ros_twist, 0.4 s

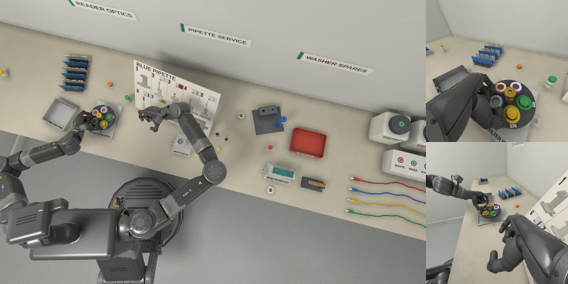R 460 -176 143, -48 46 -74, 69 72 0, 29, tips 16 16 107, 16 77 107, 6 43 74, -10 40 66, -22 39 60. L 512 102 65, 31 -43 -85, -82 -57 -1, 23, tips 16 -20 106, 17 -73 108, 6 -44 67, -10 -42 58, -22 -41 52. Base. Camera 150 -481 1357, 18 -1 -98, -2 -100 0

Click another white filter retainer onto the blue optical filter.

right_twist: {linear: {x: 0.000, y: 0.000, z: 0.000}, angular: {x: 0.00, y: 0.00, z: 0.00}}
right_gripper: {position: 0.029}
right_thumb: {thumb_x: 0.000, thumb_y: 0.000, thumb_z: 0.000}
right_index: {index_x: 0.000, index_y: 0.000, index_z: 0.000}
right_middle: {middle_x: 0.000, middle_y: 0.000, middle_z: 0.000}
right_ring: {ring_x: 0.000, ring_y: 0.000, ring_z: 0.000}
right_little: {little_x: 0.000, little_y: 0.000, little_z: 0.000}
left_twist: {linear: {x: 0.000, y: 0.001, z: -0.003}, angular: {x: 0.00, y: 0.00, z: 0.00}}
left_gripper: {position: 0.010}
left_thumb: {thumb_x: 0.003, thumb_y: -0.027, thumb_z: 0.000}
left_index: {index_x: 0.002, index_y: 0.025, index_z: 0.000}
left_middle: {middle_x: 0.000, middle_y: 0.004, middle_z: 0.014}
left_ring: {ring_x: 0.000, ring_y: 0.003, ring_z: 0.009}
left_little: {little_x: -0.002, little_y: 0.002, little_z: 0.009}
cmd_vel: {linear: {x: 0.000, y: 0.000}, angular: {z: 0.000}}
